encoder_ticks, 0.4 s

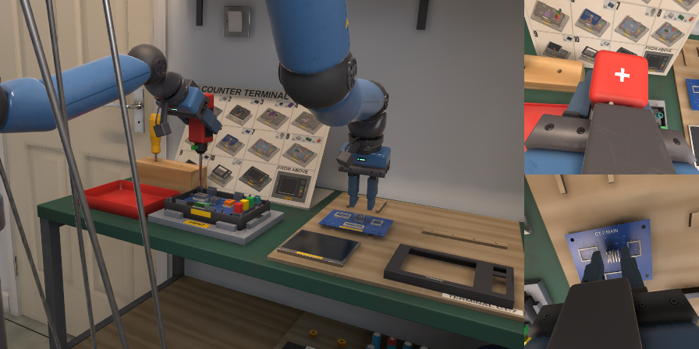R joints -2 29 57 0 -74 1, 649 -195 62, 21 1 -98, 2 -100 0, 27. L joints -8 -5 112 -4 -53 5, 575 158 196, 81 -5 -59, -7 -100 -1, 46. Torso joints 823. Base. Camera -306 -431 357, 87 43 -25, 46 -89 4
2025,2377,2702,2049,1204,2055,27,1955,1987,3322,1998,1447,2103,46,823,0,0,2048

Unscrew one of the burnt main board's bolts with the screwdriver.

2025,2376,2703,2049,1204,2055,27,1954,1984,3313,1996,1460,2105,37,823,0,0,2048
